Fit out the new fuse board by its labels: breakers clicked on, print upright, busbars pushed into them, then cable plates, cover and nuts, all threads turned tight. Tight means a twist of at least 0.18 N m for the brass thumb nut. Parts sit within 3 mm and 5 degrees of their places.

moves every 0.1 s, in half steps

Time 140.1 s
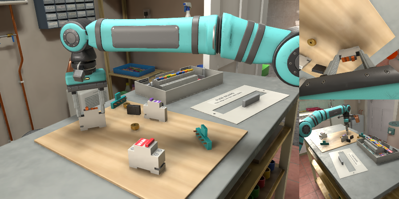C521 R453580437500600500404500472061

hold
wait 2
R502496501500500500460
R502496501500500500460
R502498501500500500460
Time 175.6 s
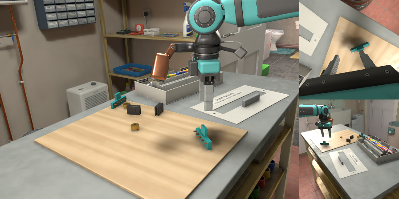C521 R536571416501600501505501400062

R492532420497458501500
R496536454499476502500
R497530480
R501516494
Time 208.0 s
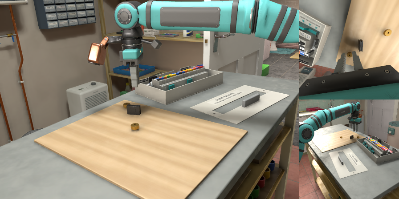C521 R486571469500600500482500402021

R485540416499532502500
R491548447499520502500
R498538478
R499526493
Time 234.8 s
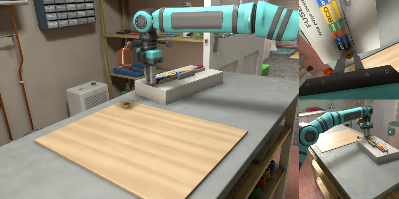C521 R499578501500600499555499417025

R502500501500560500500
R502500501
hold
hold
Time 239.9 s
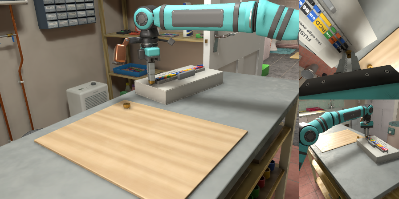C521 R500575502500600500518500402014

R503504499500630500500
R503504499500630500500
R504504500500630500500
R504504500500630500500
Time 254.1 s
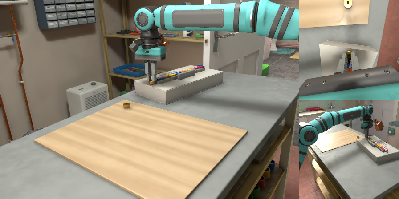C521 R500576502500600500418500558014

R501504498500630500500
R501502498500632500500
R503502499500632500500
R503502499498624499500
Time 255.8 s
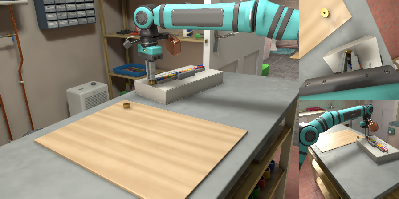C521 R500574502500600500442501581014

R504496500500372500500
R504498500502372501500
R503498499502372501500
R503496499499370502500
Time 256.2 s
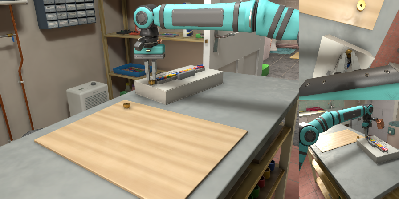C521 R500574502500600500401501513014

R503496499499372502500
R502496501499372502500
R503496499499372502500
R503496499500372500500
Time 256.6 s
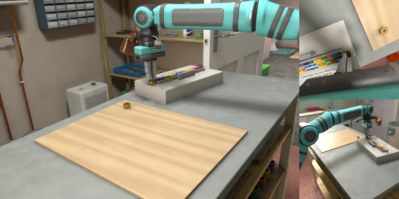C521 R500574502500600500423500436014

R504498500500372500500
R503496502499372502500
R503496502499370502500
R502496501499370502500
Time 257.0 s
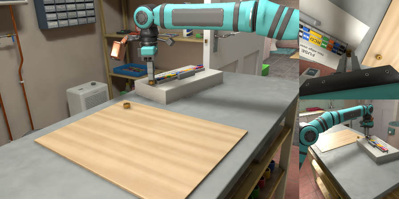C521 R500574502500600500495500400014

R503498499500372500500
R503498499500372500500
R503498499500372500500
R503496499499372502500
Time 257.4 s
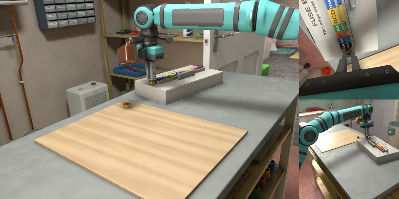C521 R500574502500600500570500428014

R503496499500372500500
R502496501500372500500
R502498501500370500500
R502498501498370499500
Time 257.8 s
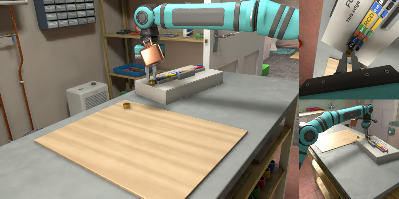C521 R500574502500600500600500502014

R504498500500372500500
R503498499500380500500
R503506499500418500500
R503514499501468498500
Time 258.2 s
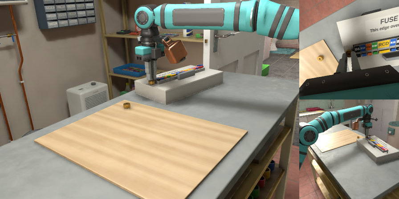C521 R500574502499600499576501565014

R503514499501536498500
R503504499500588500500
R503504499500620500500
R503504499500630500500
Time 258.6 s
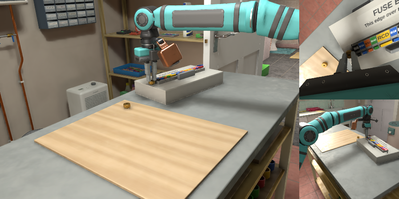C521 R500576502500600500594500535014

R503504499500632500500
R503504499497632501500
R503504499497630501500
R503504499500630500500
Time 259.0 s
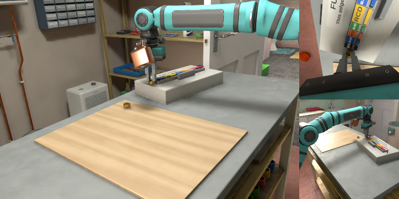C521 R500576502500600500593500464014

R503504499500630500500
R503504499500632500500
R502504501500632500500
R502504501500632500500
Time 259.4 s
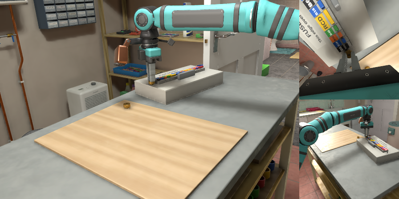C521 R500576502500600500528500404013

R503504502500630500500
R504504500500630500500
R504504500500630500500
R505504498500632500500
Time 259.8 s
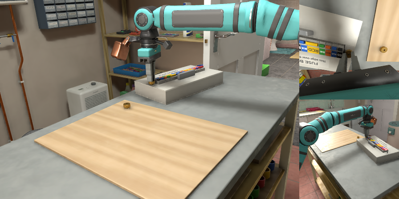C521 R499576502500600500449500414014

R505504498500632500500
R505504496498630499500
R503504495498630499500
R503504495498630499500
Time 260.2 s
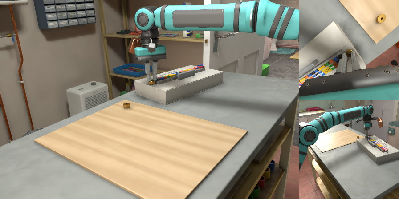C521 R500576503500600500402500479014

R501504494498630499500
R499504493498630499500
R498504495500632500500
R500504496500632500500
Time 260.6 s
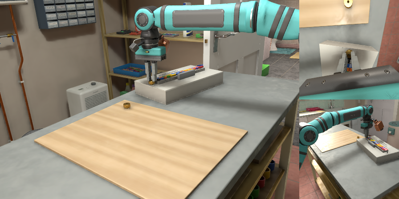C521 R500576502500600500418500558013

R500504500500630500500
R498504499499630502500
R498504499499630502500
R500504500500624500500
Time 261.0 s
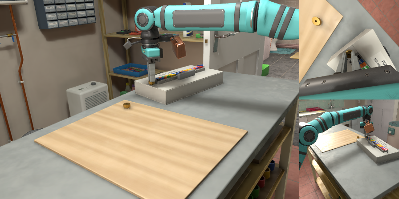C521 R500576502500600500487500599014

R498504499500584500500
R498504499500542500500
hold
hold
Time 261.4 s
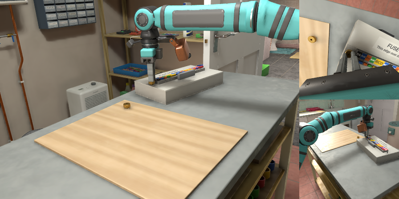C521 R500576502501600500524500597014

hold
R499492502499500502519
R499482502499492502500
R500480500499454502500
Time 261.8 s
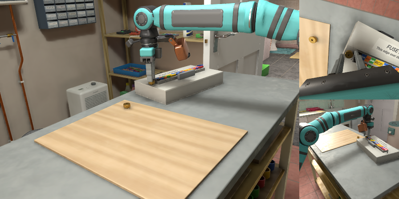C521 R499575502500600499521501598033

R504482498502410501500
R504490498502380501500
R503496499502372501500
R504498500500370500500
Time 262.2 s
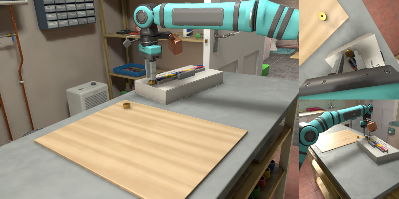C521 R500574502500600500450500587033

R504498500500378500500
R503504499500416500500
R501512498499460502500
R501520498
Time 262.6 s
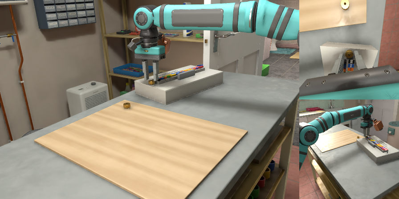C521 R500575502500600499416501554033

R503520499
R503514499502500501500
hold
hold
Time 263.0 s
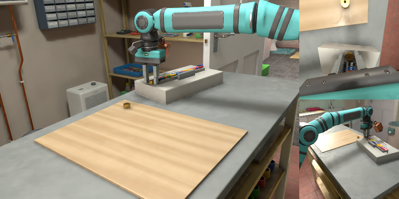C521 R500578502500600500416500554033

hold
R502498501500500500486
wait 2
R503496499
R503496499500502500500
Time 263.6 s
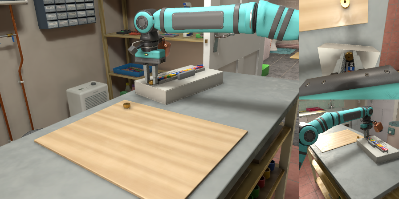C521 R500578502500600500416500554024

R503496499500508500493
R503496499500516500504
R502496501500528500500
R502496501500540500500
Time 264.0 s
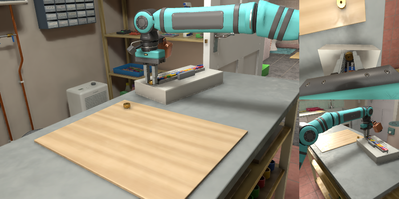C521 R500578502500600500422500562024

R502496501500546500500
R502496501500548500500
R502496501500548500500
R502496501500548500500
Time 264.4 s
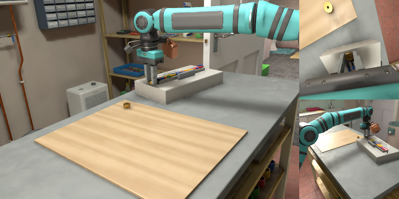C521 R499578502501600500442500581026

R502496501499548502500
R502496501499544502500
R502496501500532500500
hold
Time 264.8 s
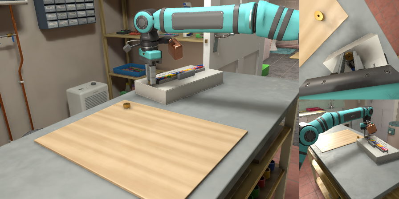C521 R499578502500600500462500593025

hold
hold
R503496499499502502510
R503496499499500502508
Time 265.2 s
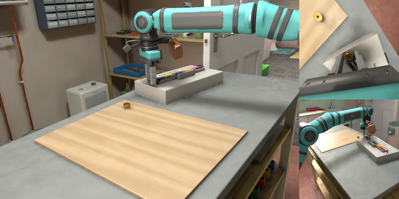C521 R499578502500600499464501593035

R503494499
R503476499500500500500
R501456498500496500500
R493446489502478501500
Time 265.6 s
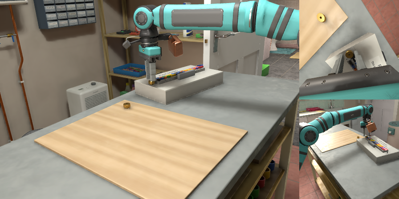C521 R499573502500600499462501592033

R485452478502454501500
R478466467500436500500
R474478465500428500500
R472486464500426500500
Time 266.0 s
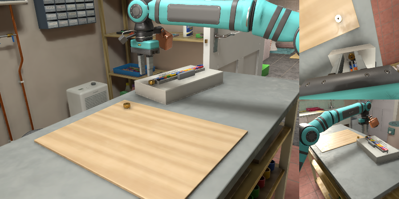C521 R494568496500600500429500570033

R473490462500426500500
R473494462500426500500
R474496465499426502500
R472496464499424502500
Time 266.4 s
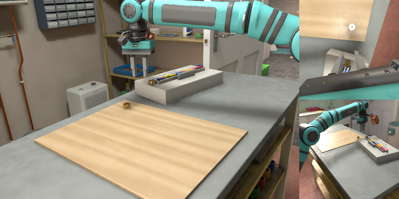C521 R489567489500600500405501530033

R473496462499424502500
R473500462500426500500
R475504463500426500500
R473510462499426502500
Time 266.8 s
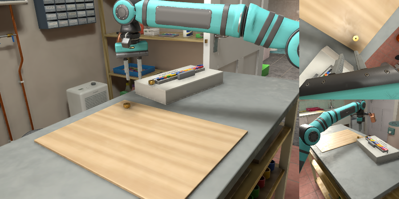C521 R484568482501600500402501482033

R472514464499426502500
R474526465499426502500
R474540465500428500500
R482552471499446502500
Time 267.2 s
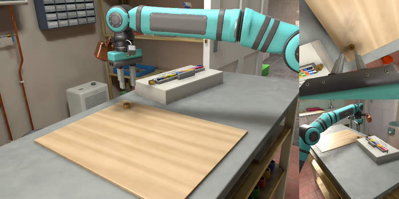C521 R478574476501600500420500439033

R491558483499468502500
R498544495499486502500
R501526498
R503510499
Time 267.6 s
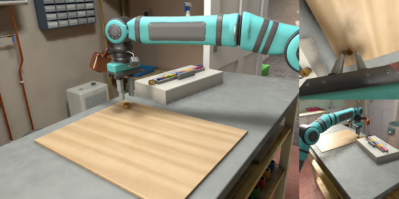C521 R477582474500600499427500432033

hold
hold
hold
R503502499502500501510
R503510499
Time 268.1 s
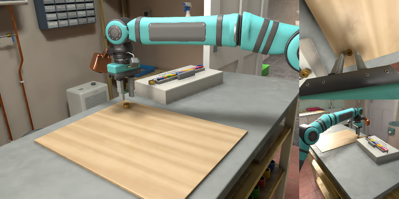C521 R477583474500600500427500432037

R503524499
R503534499
R502534501
R503526499
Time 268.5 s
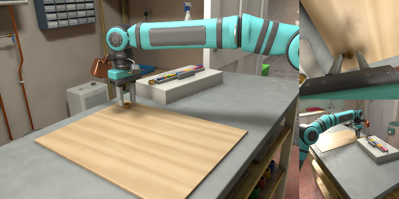C521 R477589474500600500427500432043

R503514499
R503504499
hold
hold
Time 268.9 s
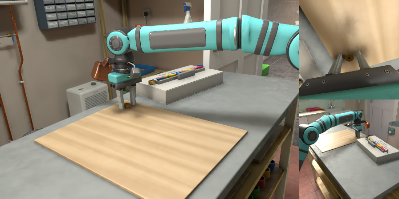C521 R477591474500600500427500432043

R502496501500500500460
R502496501500500500460
R503498499500500500472
hold
R503494499
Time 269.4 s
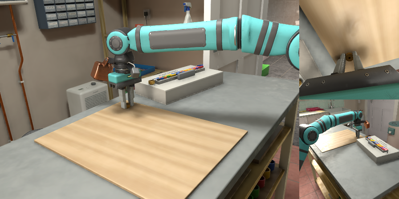C521 R477591474500600500427500432023

R503476499
R503452502
R507418504500498500500
R513398510500494500500
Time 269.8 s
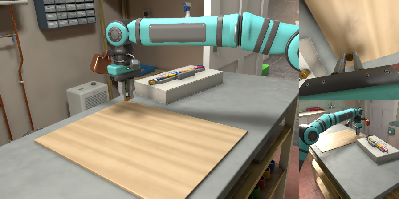C521 R477581475500600500427500431023

R528392523500484500500
R548402541500472500500
R569430562500458500500
R583462577500448500500
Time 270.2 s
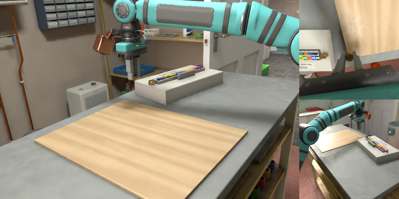C521 R486566483500600500442500418023

R591486583500442500500
R593494587500440500500
R594496585500440500500
R594498585500440500500
